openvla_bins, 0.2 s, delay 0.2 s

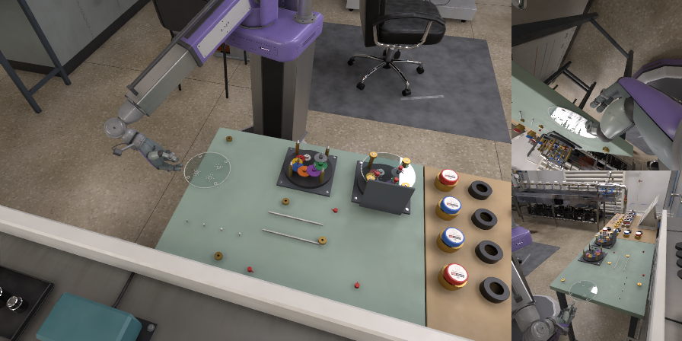R -271 -25 1133, 95 17 -25, 9 64 76, 24, tips 15 28 122, 24 67 123, 6 67 123, -8 32 78, -18 33 70. Base. Camera 852, -4 -63 -77

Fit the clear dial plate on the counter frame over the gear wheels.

136 129 127 128 128 128 63 128 128 128 128 128 128 128 128 128 128 128 128 128 128 128 128 128 128
